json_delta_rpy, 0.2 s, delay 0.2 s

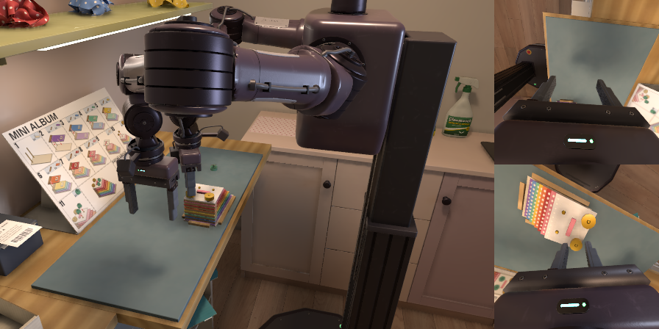R 396 79 115, 0 0 -100, -47 88 0, 33. L 402 270 167, 0 0 -100, 100 -2 0, 80. Base. Camera 68 868 615, 20 -87 -46, -97 -23 2

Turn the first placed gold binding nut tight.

{"right": {"position": {"x": -0.3, "y": -0.8, "z": -1.9}, "rotation": {"roll": -0.1, "pitch": 0.0, "yaw": -0.2}, "grip": 0.19}}
